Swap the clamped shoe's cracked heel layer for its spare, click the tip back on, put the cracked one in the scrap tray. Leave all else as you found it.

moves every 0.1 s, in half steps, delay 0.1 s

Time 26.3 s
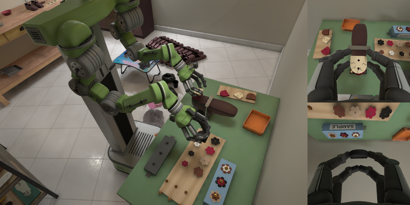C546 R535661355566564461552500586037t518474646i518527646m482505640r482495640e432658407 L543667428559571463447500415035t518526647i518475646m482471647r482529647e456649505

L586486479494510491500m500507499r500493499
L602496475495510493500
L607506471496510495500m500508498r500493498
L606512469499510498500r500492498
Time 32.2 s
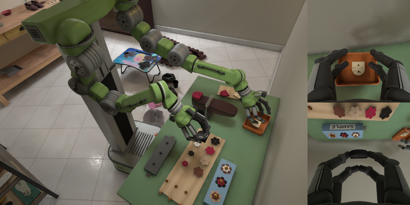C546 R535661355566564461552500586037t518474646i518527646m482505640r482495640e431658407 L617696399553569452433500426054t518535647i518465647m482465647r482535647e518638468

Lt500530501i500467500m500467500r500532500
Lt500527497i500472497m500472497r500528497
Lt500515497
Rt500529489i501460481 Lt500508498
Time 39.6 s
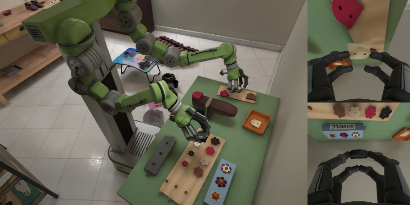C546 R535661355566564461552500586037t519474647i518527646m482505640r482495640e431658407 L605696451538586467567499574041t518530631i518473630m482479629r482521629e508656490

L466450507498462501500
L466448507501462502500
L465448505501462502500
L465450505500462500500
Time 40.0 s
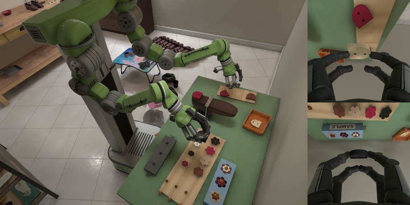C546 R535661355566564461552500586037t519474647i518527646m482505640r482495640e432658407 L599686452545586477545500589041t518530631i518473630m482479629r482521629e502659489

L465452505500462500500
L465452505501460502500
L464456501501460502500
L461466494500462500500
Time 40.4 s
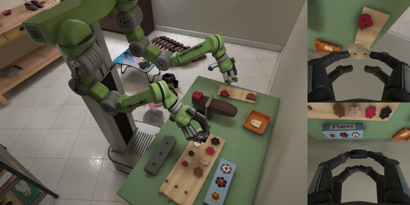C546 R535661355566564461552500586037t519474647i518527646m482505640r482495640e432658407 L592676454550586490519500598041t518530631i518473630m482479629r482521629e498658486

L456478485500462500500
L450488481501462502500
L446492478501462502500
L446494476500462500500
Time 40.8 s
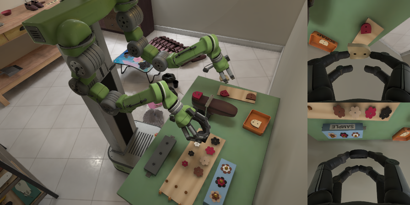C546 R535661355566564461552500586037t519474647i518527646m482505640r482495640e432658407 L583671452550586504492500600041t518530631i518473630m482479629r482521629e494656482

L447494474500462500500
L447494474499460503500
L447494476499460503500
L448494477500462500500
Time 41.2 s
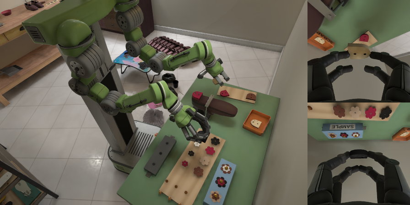C546 R535661355566564461552500586037t519474647i518527646m482505640r482495640e432658407 L572670447547586517465500594041t518530631i518473630m482479629r482521629e490654477

L448494477500462500500
L447494476500460500500
L447494476498460501500
L448494477498462501500
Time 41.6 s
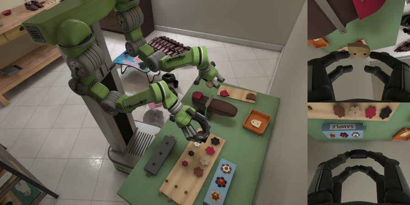C546 R535661355566564461552500586037t518474647i518527646m482505640r482495640e432658407 L562669442541586530441500580041t518530631i518473630m482479629r482521629e487648473

L449496479500464500500
L449498479500466500500
L450502481498470501500
L451508485499478503500
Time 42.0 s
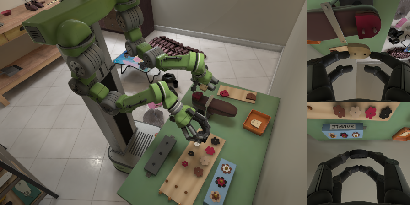C546 R535661355566564461552500586037t518474647i518527646m482505640r482495640e432658407 L551668437532586539422501563041t518530631i518473630m482479629r482521629e484638470

L459510488501484502500
Re502502499 L471508492500490500500e491472499
L483504496
L494502500498498501500
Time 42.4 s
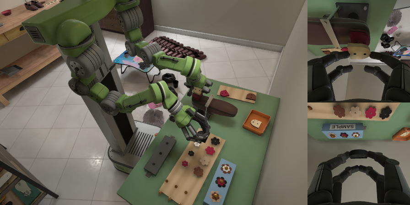C546 R535661355566564461552500586037t519474647i518527646m482505640r482495640e432658407 L543670434527586543415500553041t518530631i518473630m482479629r482521629e482632469

hold
hold
hold
hold
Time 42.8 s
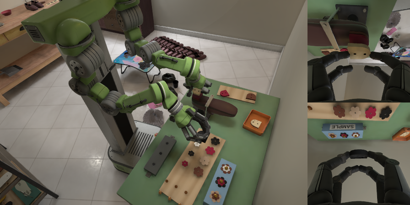C546 R535661355566564461552500586037t519474647i518527646m482505640r482495640e432658407 L542670434526587542415500552041t518530631i518473630m482479629r482521629e481630469

L501504502
L503508501502502499500
L503508501
L501508502
L499510503
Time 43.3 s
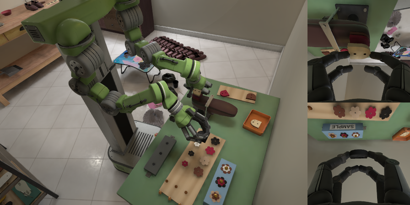C546 R535661355566564461552500586037t519474647i518527646m482505640r482495640e432658407 L543672434526586543415500553041t518530631i518473630m482479629r482521629e482632469

L497512503
L497514503
L499516503
L498510501
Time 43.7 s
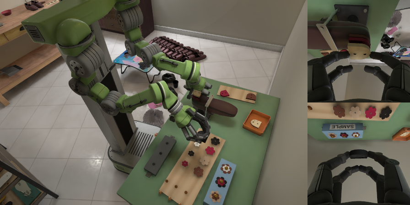C546 R535661355566564461552500586037t518474647i518527646m482505640r482495640e432658407 L543674434527586543415500553041t518530631i518473630m482479629r482521629e481633469

Ri501460481m500485492r500515492 L498502501
hold
Ri501460481
Ri501460481 Lt500498500i500504500
Ri501460481 Lt500499500i500501500
Ri501460481 Lt500501501i500499500m500499500r500501500
Ri501460481 Lt500501502m500498500r500502500
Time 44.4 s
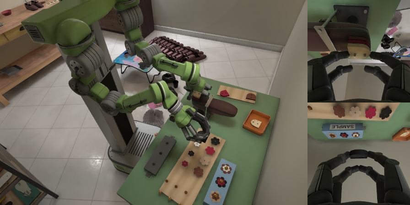C546 R535661355566564461552500586037t518474647i518527646m482505640r482495640e432658407 L543676434526586543415500553044t518531631i518472631m482479629r482521629e481634469

Ri501460481 Lt500501502i500498499m500497500r500503500
Ri501460481 Lt500502504i500498500m500497500r500503500
Ri501460481 Lt500504506i500493505m500492500r500508500
Ri501460481 Lt500506509i500493507m500488508r500512508
Ri501460481 Lt500505505m500489508r500511508
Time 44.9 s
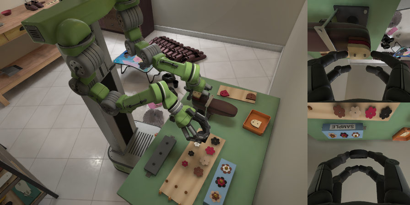C546 R535661355566564461552500586037t519474647i518527646m482505640r482495640e432658407 L543676434526586543415500553052t518535637i518467633m482473630r482527629e481634469

Ri501460481 Lt500503500
Ri501460481 Lt500499496i500499501m500497502r500503502
Ri501460481
Ri501460481 L499498503
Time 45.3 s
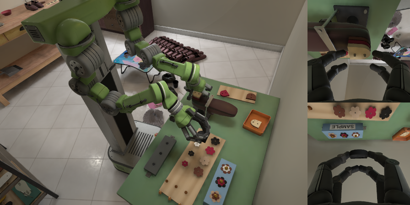C546 R535661355566564461552500586037t519474647i518527646m482505640r482495640e432658407 L543676434527586543415500553058t518538638i518463637m482463637r482536637e481634469

Ri501460481 L499490503
Ri501460481 L499482503
Ri501460481 L502468506
R498498505i501460481 L507462512500502500500
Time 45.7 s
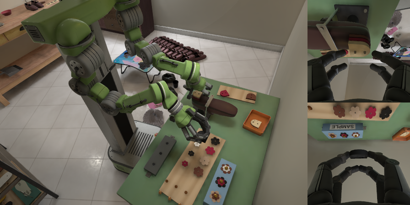C546 R535661355566564461552500586037t519474647i518527646m482505640r482495640e432658407 L543673434527586543415500553058t518537637i518463637m482463637r482537637e481633469

R500498522i501460481 L522466534500510500500
R500500543i501460481 L538478558500516500500
R501502573i501460481e482498515 L552486578500520500500
R501502594i501460481e477496518 L561490590500522500500e505530524
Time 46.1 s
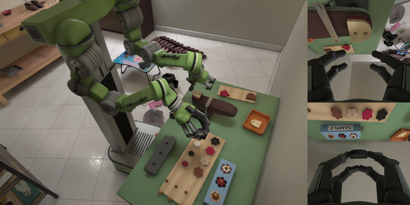C546 R535661361566564461552500586037t519474647i518527646m482505640r482495640e431659408 L549667442530587540419500559058t518537637i518463637m482463637r482537637e482633473

R503502606i501460481 L564494593500524500500
R503502606i501460481 L566492590499526498500
R503506606i501460481 L564494591499526498500
R503504606i501460481 L564492591502524499500
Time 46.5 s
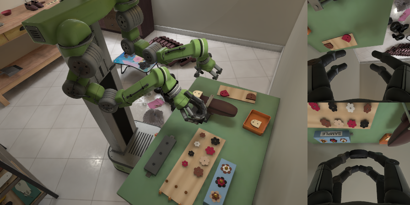C546 R536662382566564460552500585037t519474647i518527646m482505640r482495640e427658411 L562666460536587534431500572058t518537637i518463637m482463637r482537637e483641482

R500504605i501460481 L563492589502524499500
R500504605i501460481e504498505 L565492588502526499500e529532530
R501504607i501460481e516492513 L565492588499526498500e521522515
R502504604i501460481 L562492585499524498500
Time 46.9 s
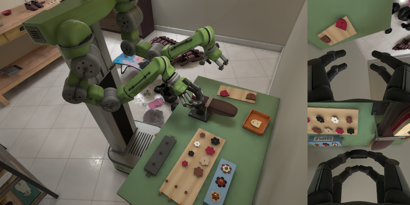C546 R536663404566564460552500585037t519474647i518527646m482505640r482495640e428658413 L576665479541587528444500583058t518537637i518463637m482463637r482537637e488646488

R506502597i501460481e517494511 L549490569499518498500e527506526
R510510584i501460481e528494523 L532494548502514499500e517506511
R515512565i501460481e521496515 L516496524e512504508
R519514548i501460481
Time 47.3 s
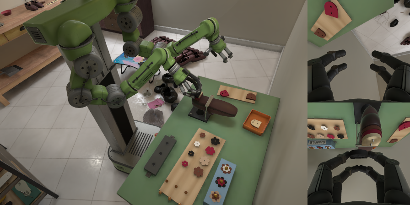C546 R538664423566564460552500585037t519474647i518527646m482505640r482495640e433656417 L586664492544587522455500589058t518537637i518463637m482463637r482537637e493648494

R516512530i501460481
R511508522i501460481
Ri501460481
R500500504i502460481
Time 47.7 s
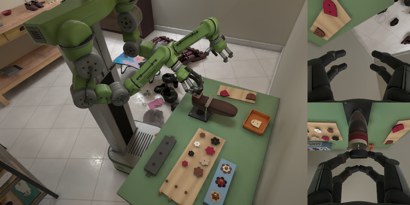C546 R542667429566564460552500585037t519474647i518527646m482505640r482495640e437656420 L586664492545587522455500589058t518537637i518463637m482463637r482537637e493648494

Ri502460481
Ri502460481
Ri502460481
Ri502460481
R497498497i502460481 L497498499
R496498495i502460481
Ri502460481
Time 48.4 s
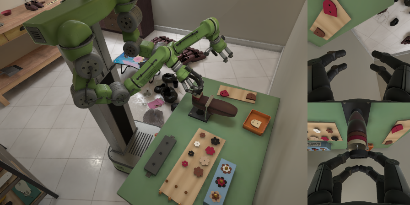C546 R542667429566564460552500586037t519474647i518527646m482505640r482495640e437656420 L586664492545587523455500589058t518537637i518463637m482463637r482537637e493648494

Ri502460481
Ri502460481 L497498499
Ri502460481
R497502499i502460481
R497508499500502500500i502460481
R496510500i502460481
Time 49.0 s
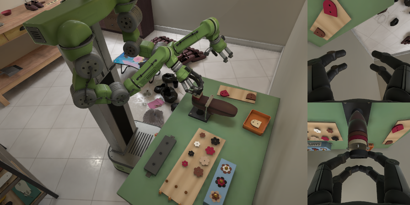C546 R541667429566564460552500586037t519474647i518527646m482505640r482495640e437656420 L586664492545587523455500589058t518537637i518463637m482463637r482537637e493648494

R496508500i502460481
R497508499i502460481 L497498499
R497510499i502460481
R497508499i502460481
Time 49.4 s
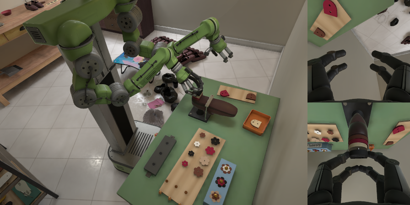C546 R541669429565564460552500585037t519474647i518527646m482505640r482495640e437657420 L586664492545587523455500589058t518537637i518463637m482463637r482537637e493648494

Ri502460481
Ri502460481
Ri502460481
Ri502460481
Rt500515496i501478493m500492497r500508497
Rt500499500i500499500m500499500r500501500
Ri500501500m500501500r500499500
Rt500499500i500501500m500501500r500499500
Rt500499500i500501500m500502500r500498500
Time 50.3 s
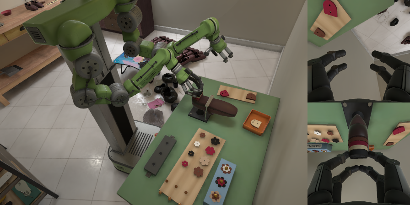C546 R541670429565564460552500585042t518471647i518529647m482507641r482493641e436657420 L586664491545587523455500589058t518537637i518463637m482463637r482537637e493648494

Rt500498500i500502500m500502500r500498500
Rt500492499i500508500m500516503r500484503
Rt500492500i500509500m500522505r500478505
Rt500495500i500506500m500521505r500479505
Rt500501500i500501500m500514503r500486503
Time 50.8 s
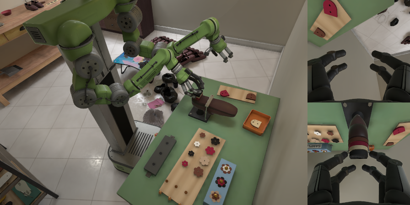C546 R541671429565564460552500585055t518465647i518535647m482520644r482480644e436657420 L586664491545587523455500589058t518537637i518463637m482463637r482537637e493648494

Rt500502500i500498500
Rm500504500r500496500
R496492501
R494482502
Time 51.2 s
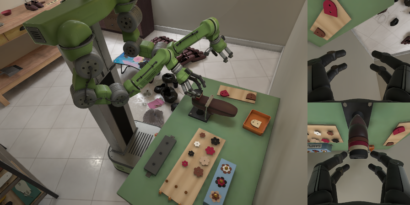C546 R541670429565564460552500585055t518465647i518536647m482533646r482467646e436657420 L586664491545587523455500589058t518537637i518463637m482463637r482537637e493648494

R494474502m500501500r500499500
R494472502
R494478502
R496488501
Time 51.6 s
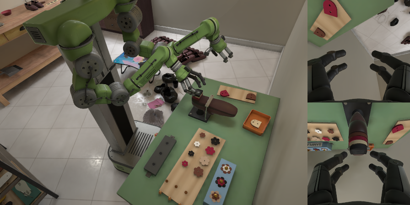C546 R541666429565564460552500585054t518465647i518535647m482534646r482466646e437656420 L586664491545587523455500589058t518537637i518463637m482463637r482537637e493648494

hold
hold
Rt500506500i500494500m500495500r500505500
Rt500511500i500489500m500489500r500511500
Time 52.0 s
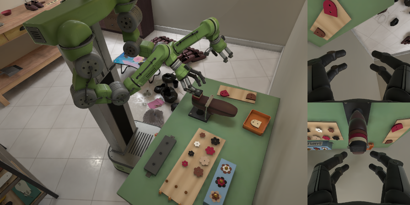C546 R540665429565564460552500585054t518465647i518535647m482534646r482466646e437655420 L586664491545587523455500589058t518537637i518463637m482463637r482537637e493648494

Rt500512500i500488500m500488500r500512500
Rt500513500i500488500m500488500r500512500
Rt500506500i500488500m500489500r500511500
Rt500506500i500495500m500496500r500505500
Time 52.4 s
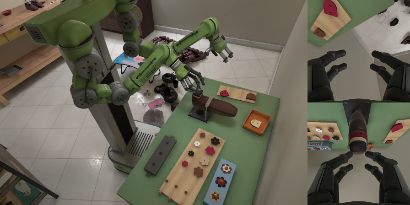C546 R540665429565564460552500585026t518480647i518522647m482521646r482479646e437655420 L586664491545587523455500589058t518537637i518463637m482463637r482537637e493648494

Ri500495500m500495500r500505500
R497498499t500506498i500493497m500494498r500506498
Rt500501500i500498500m500498500r500502500
hold
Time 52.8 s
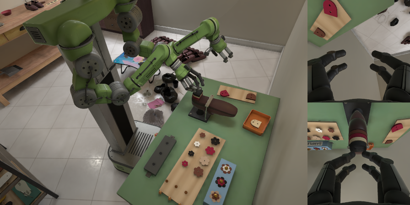C546 R540665429565564460552500585012t518486646i518514646m482514646r482486646e437655420 L586664491545587523455500589058t518537637i518463637m482463637r482537637e493648494

R497502499m500501501
R497510499
R497516499
R497520499
R497524499
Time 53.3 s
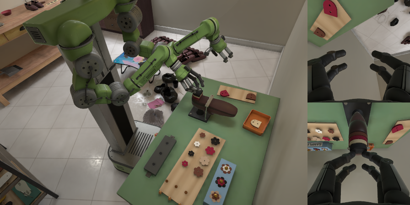C546 R540666429566564460552500585015t518485647i518515647m482515646r482485646e437656420 L586664491545587523455500589058t518537637i518463637m482463637r482537637e493648494

R499532498
R499536498t501501500
R499538498
R499528498i500500501
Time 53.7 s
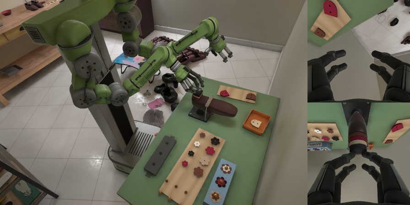C546 R540667429567563460553499585015t517484646i518515646m482515646r482485646e437657420 L585663492545587522455500589058t518537637i518463637m482463637r482537637e493648494

R499516498
R499502498t502501500
R499490498
R499484498
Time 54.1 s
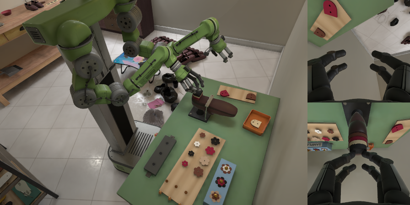C546 R540667429566564460552499585014t518484647i518515646m482515646r482485646e437656420 L586664491545587523455500589058t518537637i518463637m482463637r482537637e493648494

hold
Rt499500500
hold
hold
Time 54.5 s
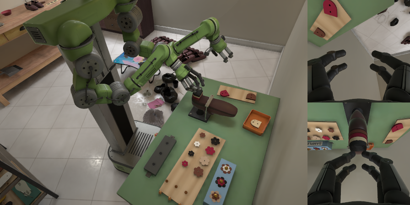C546 R541665429565564460552500585014t519485647i518515647m482515646r482485646e438656421 L586664492545587523455500589058t518537637i518463637m482463637r482537637e493648494

R493496503t500494500i500505500m500505500r500494500
R487494505t500489500i500511500m500511500r500489500
R478490511t500484500i500516500m500516500r500484500
R470488516t500483500i500518500m500518500r500482500
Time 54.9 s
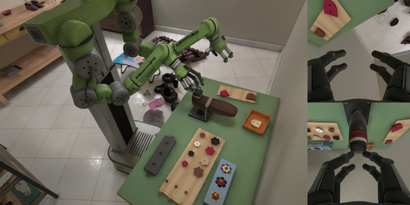C546 R540664430565564460552500585023t518480647i518519647m482519647r482481646e437655420 L586664491545587523455500589058t518537637i518463637m482463637r482537637e493648494

R463486521t500483500i500519500m500519500r500481500
R461484522t500488500
R463484521
R466486518
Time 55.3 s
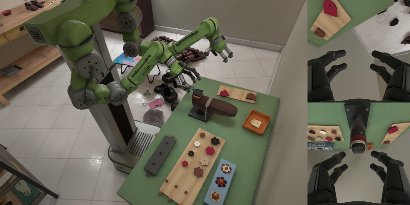C546 R533662434566564460552500585065t518459647i518540647m482540647r482460647e434655420 L586664491545587523455500589058t518537637i518463637m482463637r482537637e493648494

R475492512
R482494509
hold
hold
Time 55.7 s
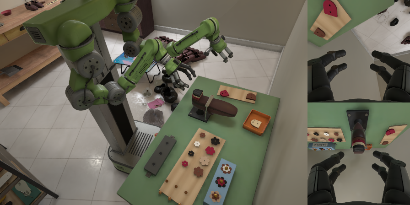C546 R528660437566564460552500585070t518457647i518543647m482543647r482457646e432654420 L586664491545587523455500589058t518537637i518463637m482463637r482537637e493648494

hold
hold
hold
hold
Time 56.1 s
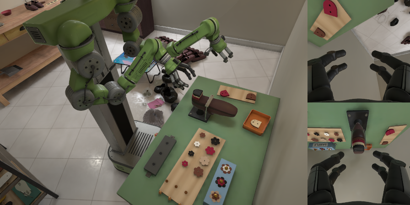C546 R528660437565564460552500585070t518457647i518543647m482543647r482457646e432654420 L586664491545587523455500589058t518537637i518463637m482463637r482537637e493648494

hold
hold
hold
hold
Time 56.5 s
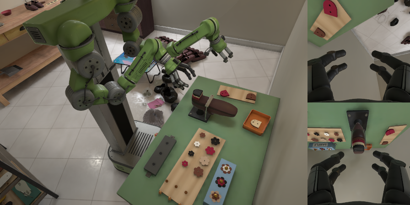C546 R528660437565564460552500585070t518457647i518543647m482543647r482457646e432654420 L586664491545587523455500589058t518537637i518463637m482463637r482537637e493648494

done
